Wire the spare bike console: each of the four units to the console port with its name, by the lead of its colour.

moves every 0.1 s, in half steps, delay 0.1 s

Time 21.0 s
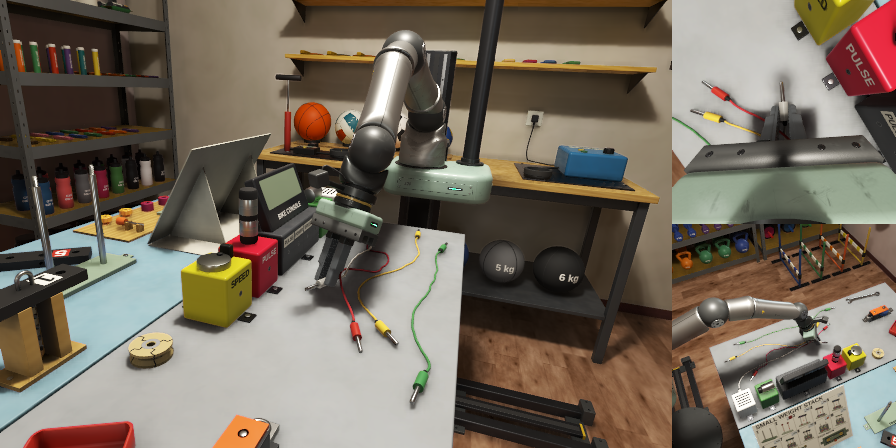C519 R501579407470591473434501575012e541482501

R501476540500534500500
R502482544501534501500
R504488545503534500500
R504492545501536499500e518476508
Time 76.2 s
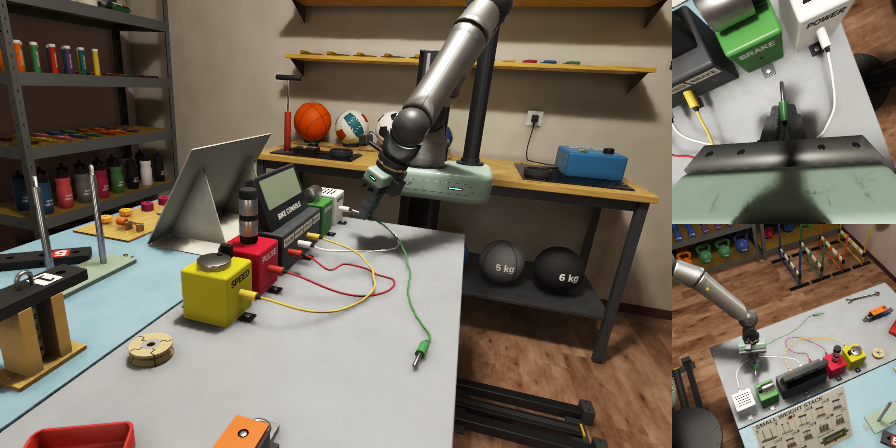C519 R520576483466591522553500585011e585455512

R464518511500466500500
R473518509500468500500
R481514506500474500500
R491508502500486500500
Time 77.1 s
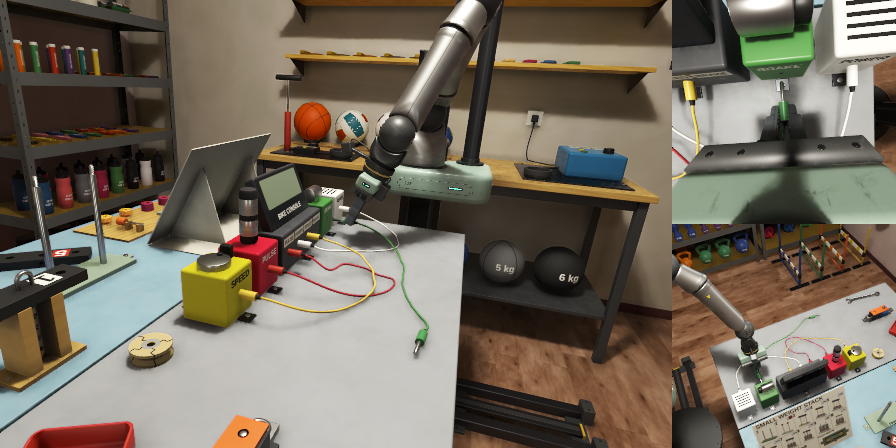C519 R513580485462591512530500595011e580455512

R490500504
R487500504
R487500504
R483500505
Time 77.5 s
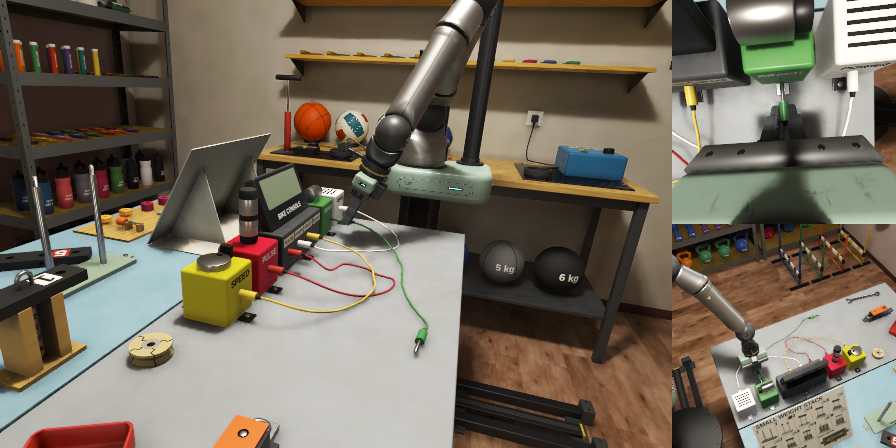C519 R511580486462592512530500595011e577454513

R481500506
R478500506
R477500507
R478500509501502501500
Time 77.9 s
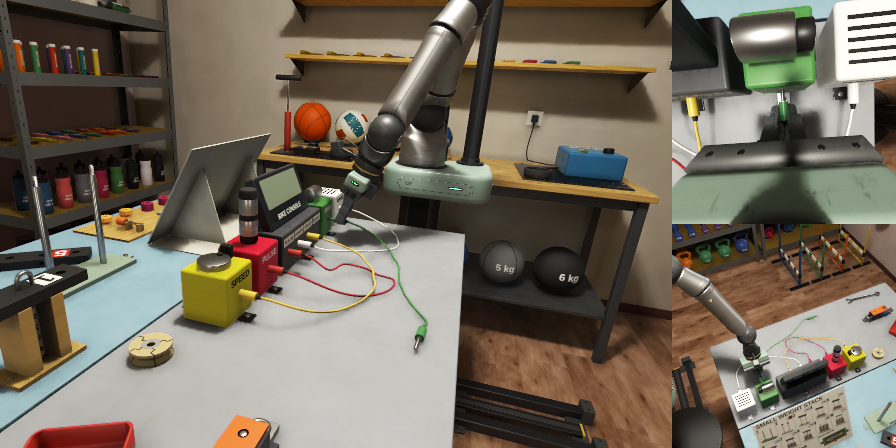C519 R507580487462592512530500595011e574454512

R477500510501502504500
R474500513
R468500516503502506500
R472500514
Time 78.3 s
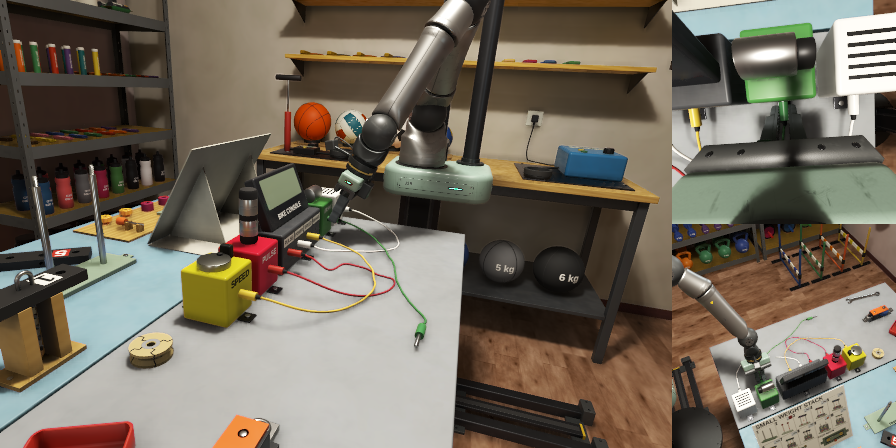C519 R504580488461591512530500595011e573455512

R467500517
R462500518
R460500518
hold
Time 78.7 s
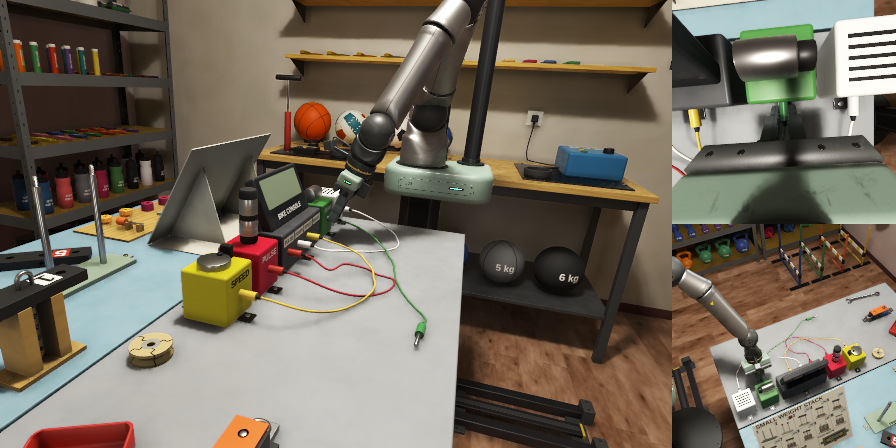C519 R504580488463592512530500596011e570454513

hold
R474500513501502507500
R487500506501500504500
R494502503
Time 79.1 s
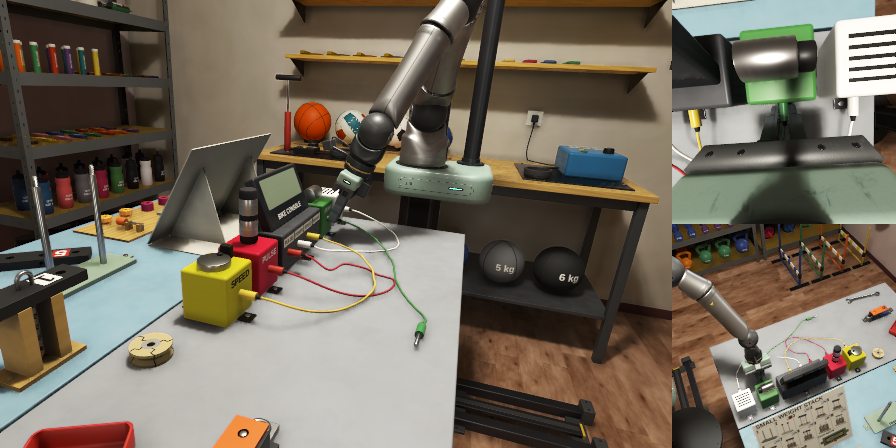C519 R504580488464593511529500596011e570454513

R500502500
R500502500
R500500500500500500516
hold
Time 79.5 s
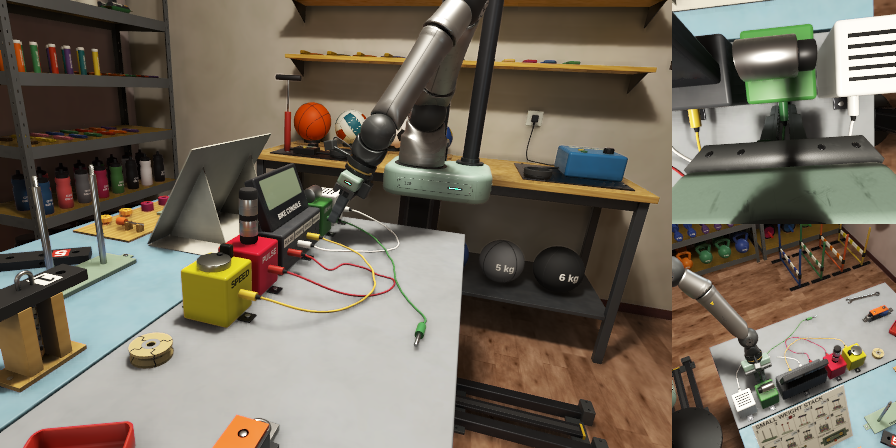C519 R504580488463592512530500595016e572454512

hold
hold
hold
hold
R503484500
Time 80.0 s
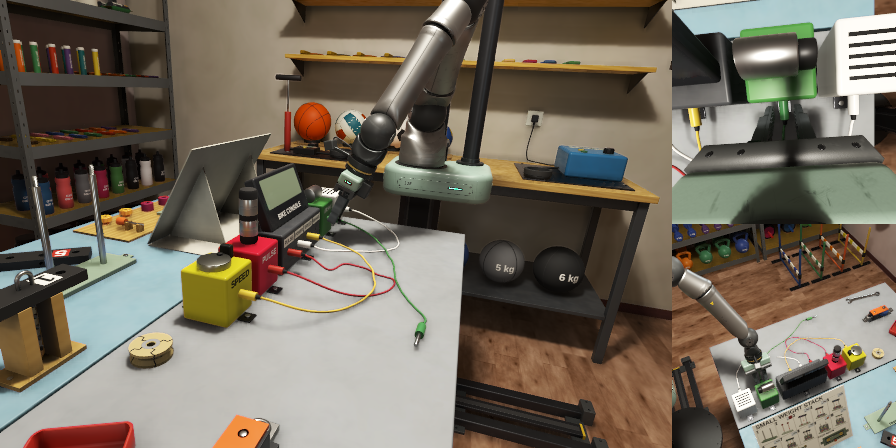C519 R504580488463592512530500596027e572454513

R507468493500498500500
R517462468500488500500
R524464443500476500500
R526476428500470500500
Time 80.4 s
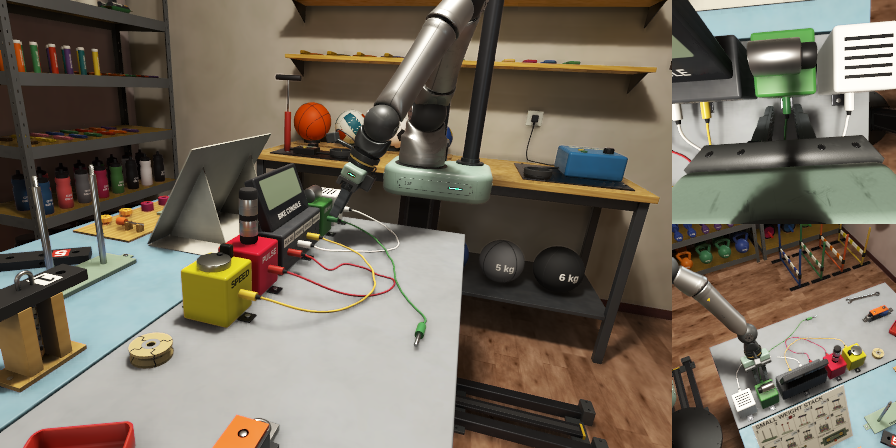C519 R507573483462592509523500597027e575450516

R526490419499466501500
R525500415499466501500
R525502418500464500500
R523504419500464500500
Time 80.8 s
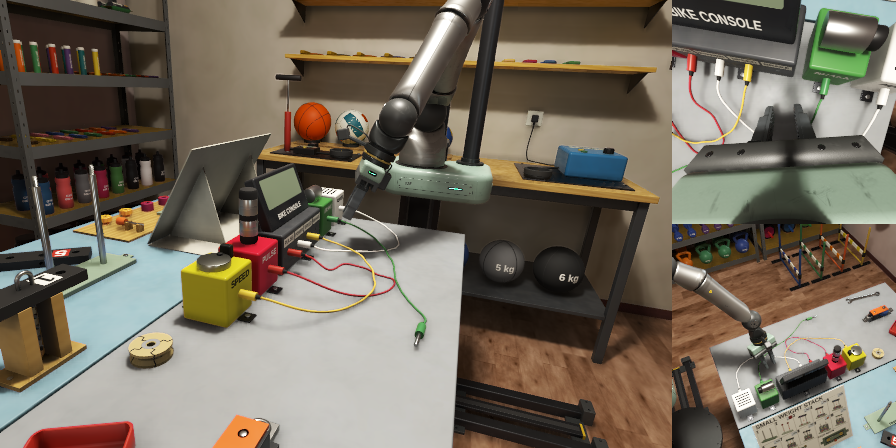C519 R512571465460592499498500600027e576452514

R523506416500466500500
R525504415500466500500
R525504418497464500500
R526504416497464500500
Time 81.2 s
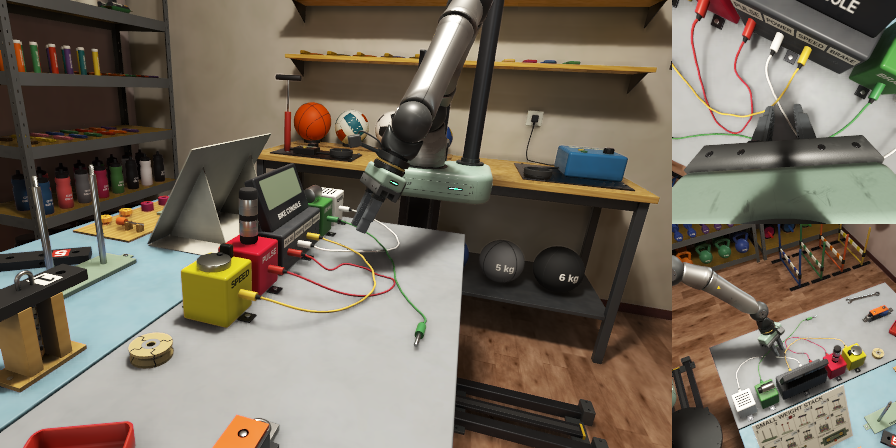C519 R518572447462592489471500596027e573457510

R526504416500464500500
R526504416500464500500
R525504418497466500500
R525504418497466500500
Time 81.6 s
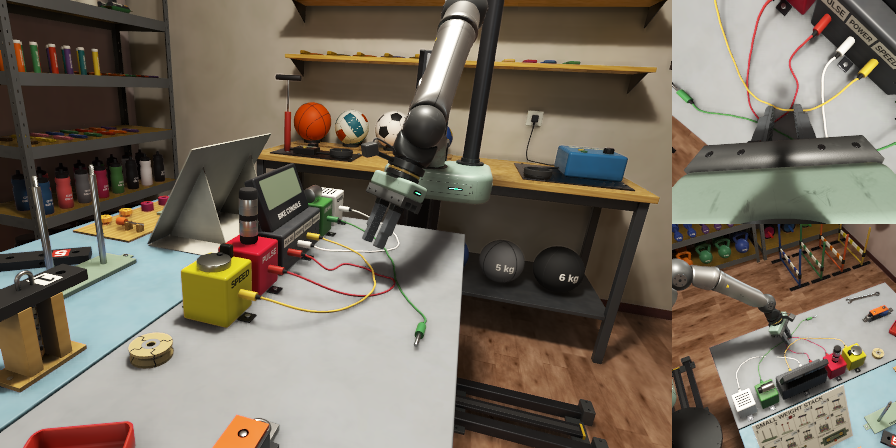C519 R524573428467592478446500584027e569463505

R525506418500464500500
R528506418500464500500e466540477
R528508418497464500500
R526510419497466500500
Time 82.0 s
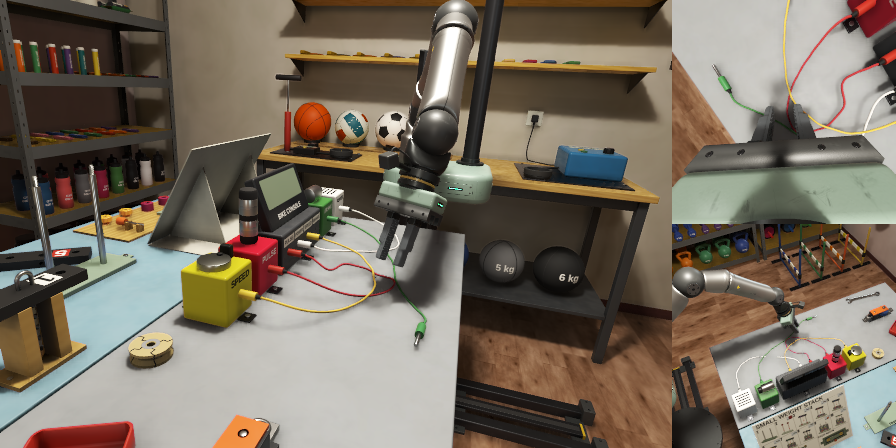C519 R530574410474592470425500567027e562472500

R529514419500464500500
R526518425500464500500
R524518435497466500500
R518514451497470500500
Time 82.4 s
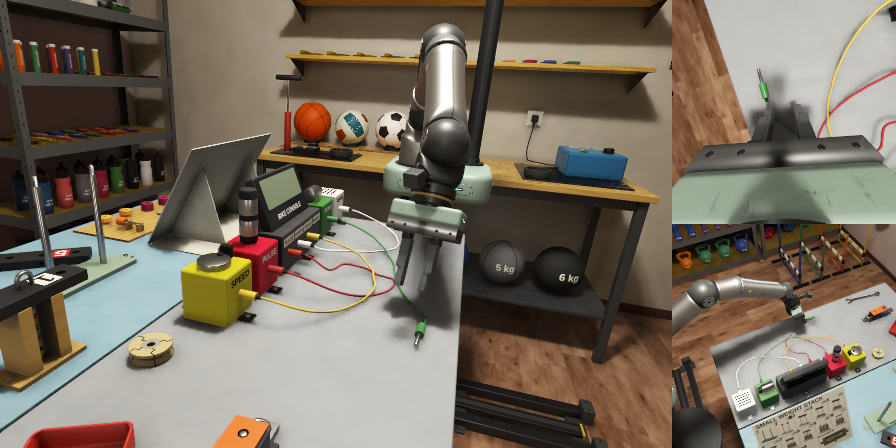C519 R535578393482592464410500544027e557486494

R513508469500474500500
R503504486500484500500
hold
hold
